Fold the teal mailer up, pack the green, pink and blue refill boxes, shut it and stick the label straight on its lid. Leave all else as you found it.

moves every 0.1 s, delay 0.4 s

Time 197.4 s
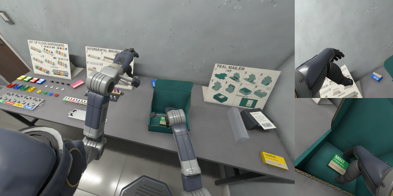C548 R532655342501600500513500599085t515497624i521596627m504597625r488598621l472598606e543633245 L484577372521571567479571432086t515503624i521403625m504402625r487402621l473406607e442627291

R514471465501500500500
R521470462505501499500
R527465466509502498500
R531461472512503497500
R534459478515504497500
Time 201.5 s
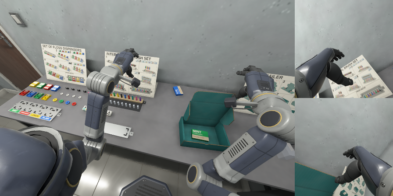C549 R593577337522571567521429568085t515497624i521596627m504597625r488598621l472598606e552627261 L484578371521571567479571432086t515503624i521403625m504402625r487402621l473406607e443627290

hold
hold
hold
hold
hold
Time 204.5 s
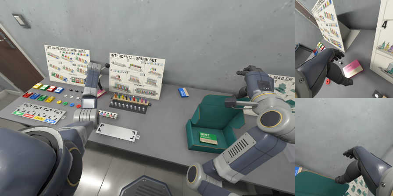C549 R593577337521571567521429567085t515497624i521596627m504597625r488598621l472598606e551627261 L405646409500600500578500437086t515503624i521403625m504402625r487402621l473406607e435606314

hold
hold
hold
hold
L501498498
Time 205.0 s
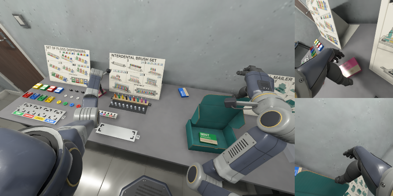C549 R593577337521571567521429567085t515497624i521596627m504597625r488598621l472598606e551627261 L404655410500600500578500438086t515503624i521403625m504402625r487402621l473406607e436606314

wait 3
L501507498500499500500t500494500i500505500m500506500r500506500l499506502
L501516498
L501516498t500495500m500506501r500506500l499506501
L500511498t500495500i500505500m500506501r500506500l499501500
L501506498t500495500m500505500r500506500l499499499
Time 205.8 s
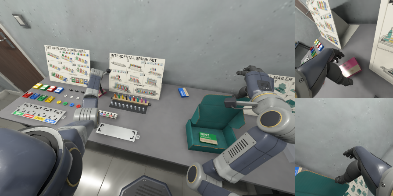C549 R593577337521571567521429567085t515497624i521596627m504597625r488598621l472598606e551627261 L404656409500600500579500438086t515503624i521403625m504402625r487402621l473406607e436607314

L501502498t500495500i500505500m500505500r500506500l499498499
Lt500495500i500505500m500505500r500506500l499497498
Lt500495500i500505500m500505500r500505500l499497498
Lt500495500i500505500m500505500r500505500l499493498
Lt500495500i500505500m500505500r500505500l499492498
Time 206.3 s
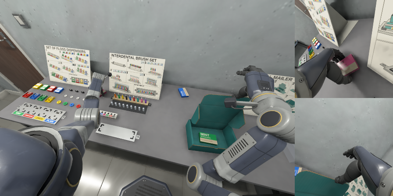C549 R593577337521571567521429567085t515497624i521596627m504597625r488598621l472598606e551627261 L404663409500600500579500439068t515494624i521411625m504412625r487413621l473417611e436607314

Lt499500500i500505500m500505500r500505500
Li500505500m499500500r500499500
Lt500496500i500501500m500500499r501500500
Lt501487499i500502499m500501499r500501500
Lt502480498i500506499m500504499r500502500
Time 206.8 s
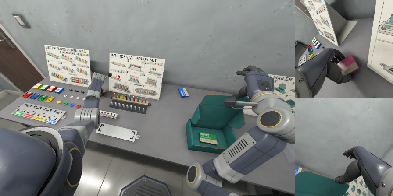C549 R593577337521571567521429567085t515497624i521596627m504597625r488598621l472598606e551627261 L404663409500600500579500439056t516489624i521418625m504419626r487420621l473413610e436607314

Re507502497 Li500508499m500505499
Re513503494 Lt500482498i500510499m500507499r500503500
Re515503494 Li500511499
Re513503495
hold
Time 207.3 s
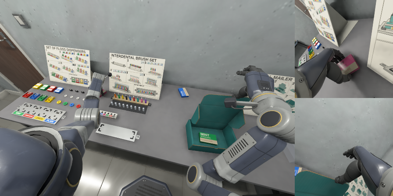C549 R593577337521571567521429567085t515497624i521596627m504597625r488598621l472598606e551627261 L404663409500600500579500439053t516487624i521419625m504419625r487420621l472410609e436607314

hold
R511499493500501500500 L500483499
R522500487500503500500 L501466499
R526500484500503500500 L503459496
R526500484500503500500 L508461492500501501500
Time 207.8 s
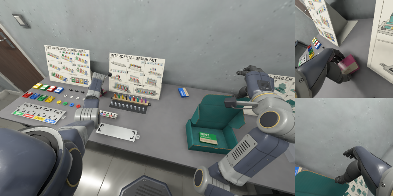C549 R593577337521571567521429567085t515497624i521596627m504597625r488598621l472598606e557629259 L404663409500600500579500439052t516487624i521420625m504420625r487420622l472410609e436607314

R526499485501503500500 L520469482500504501500e501513489
R526500486500503500500 L532478472499506500500e504522481
R526500485500504500500 L539485466499507499500
R526500485500504500500 L543488465500507500500
R525500485500503500500 L543489465500508500500
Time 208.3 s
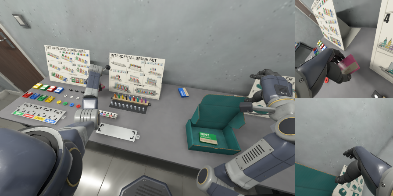C549 R605577330525571566524429566085t515497624i521596627m504597625r488598621l472598606e560629259 L407645407499600501578501438052t516487624i521420625m504420625r487420622l472410609e436608313

R525500485500503501500 L543489464499508500500
R525499486500503500500 L543489464499508500500
R525499486500503500500 L543490464499507499500
R525500485500503500500 L543490464499507499500
R523500486500503500500 L542490465499508500500t498482497i499509499r501503500
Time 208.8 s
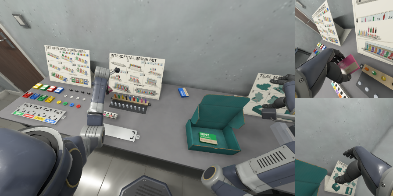C548 R619578323529571565529429565085t515497624i521596627m504597625r488598621l472598606e565628259 L428637389499600501569501428052t516487624i521420625m504420625r487420622l472410609e440621300

R514499491 L542490465499508500500e506506489
R504499497500501500500 L542489464499508500500
L542489465499508500500
L542490465499507500500
R499500499 L540491466499507500500
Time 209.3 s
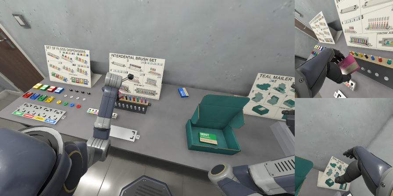C548 R632578316532571563532429563085t515497624i521596627m504597625r488598621l472598606e571626261 L451632370499600501558501419052t515487624i521420625m504420625r487420622l472410609e447629290

L538490469499507499500e514501498
L533491473499506499500e528503492
L527493478499505500500t501482497e537504485
L523495480500504500500e536503481
L522494481500504500500e533501481
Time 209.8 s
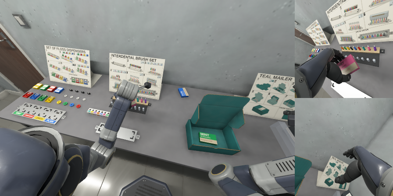C548 R632578316532571563533429563085t515497624i521596627m504597625r488598621l472598606e572626261 L474626351499600501546501411052t515487624i520420625m504420625r488420622l472410609e451631286

L524494479500505500500e533499480
L527493477500505500500e533497478
L529492475499505500500e532496476
L534491470499506500500e532492473
L539490466500507500500e531491469
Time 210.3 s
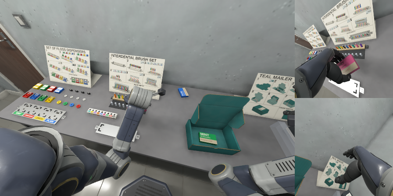C548 R632578316532571563533429563085t515497624i521596627m504597625r488598621l472598606e571626261 L488622339500600500538501408052t516487624i520420625m504420625r488420622l472410609e468632278

L542489464500508500500e529489468
L542489464500508500500e526488470
L542490465500508500500e521487473
L543493468499508500500e519486473
L546499473499508500500e517484469
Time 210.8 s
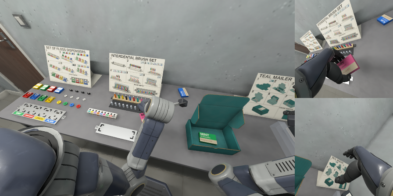C548 R632578316532571563533429563085t515497624i521596627m504597625r488598621l472598606e571626261 L507617324500600500528500404052t516487624i520420625m504420625r488420622l472410609e485629263

L549505478500508500500e514486473
L550511485500508499500e510490485
L550517492500508499500e508493495
L549520496500508499500e508493499
L549522497500507499500
